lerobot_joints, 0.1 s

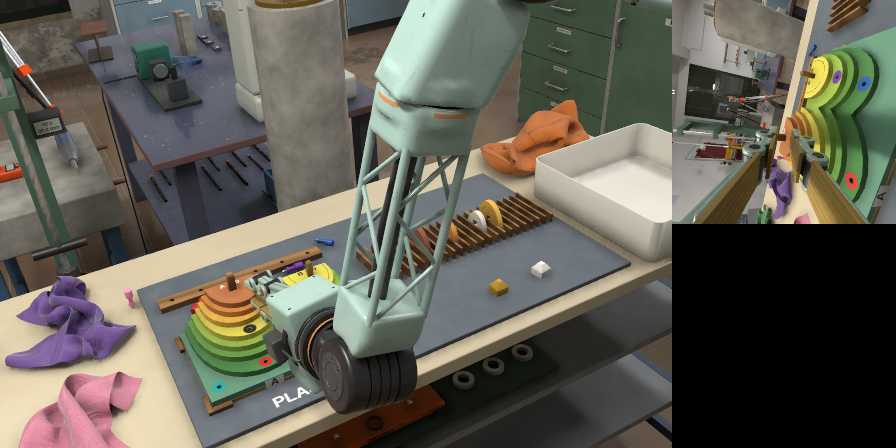R joints -54 66 100 78 -70 72, 788 510 130, 90 -33 -28, -29 3 -96, 20. Torso joints 240. Camera 116 1029 751, 59 -62 -52, -75 -65 -9
{"j1.pos": -53.8, "j2.pos": 66.0, "j3.pos": 100.1, "j4.pos": 78.2, "j5.pos": -70.2, "j6.pos": 71.6, "grip.pos": 11, "t1.pos": 240.2}

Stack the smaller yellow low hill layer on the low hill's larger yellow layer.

{"j1.pos": -51.6, "j2.pos": 62.3, "j3.pos": 106.8, "j4.pos": 73.7, "j5.pos": -64.4, "j6.pos": 68.1, "grip.pos": 11, "t1.pos": 240.3}
